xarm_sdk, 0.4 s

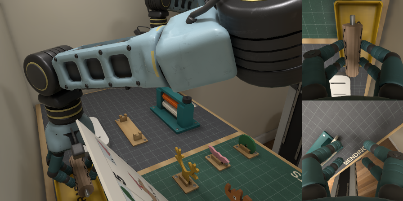R 384 -197 144, 0 0 -100, -24 -97 0, 37, tips 18 -27 131, 19 27 131, -19 26 131, -19 -26 131. L 540 282 74, 0 0 -100, 87 50 0, 22, tips 19 19 129, 19 -19 130, -19 -19 130, -19 19 130. Base. Camera 369 613 411, 5 -89 -46, -100 -5 -3
right.set_servo_cartesian([384.0, -197.3, 143.7, -180.0, 0.0, -14.1])
right.set_gripper_position(283)
right.move_thumb(18.4, -26.6, 130.8)
right.move_index(18.6, 26.7, 130.9)
right.move_middle(-18.6, 26.1, 130.9)
right.move_ring(-18.6, -26.3, 131.2)
left.set_servo_cartesian([539.5, 281.7, 74.3, -180.0, 0.0, 119.7])
left.set_gripper_position(166)
left.move_thumb(18.5, 18.6, 129.2)
left.move_index(18.6, -19.4, 130.2)
left.move_middle(-18.6, -19.3, 130.2)
left.move_ring(-18.6, 18.8, 129.9)
base.move(0.0, 0.0, 0.0)

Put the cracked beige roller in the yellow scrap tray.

right.set_servo_cartesian([384.0, -197.1, 143.7, -179.9, -0.1, -14.1])
right.set_gripper_position(279)
right.move_thumb(18.1, -26.1, 130.8)
right.move_index(18.6, 26.6, 130.9)
right.move_middle(-18.6, 25.6, 130.4)
right.move_ring(-18.6, -25.8, 130.5)
left.set_servo_cartesian([545.7, 288.0, 35.2, -180.0, 0.0, 119.7])
left.set_gripper_position(53)
left.move_thumb(18.5, -9.4, 114.3)
left.move_index(18.6, 24.5, 99.2)
left.move_middle(-18.6, 24.1, 100.4)
left.move_ring(-18.6, -23.2, 101.1)
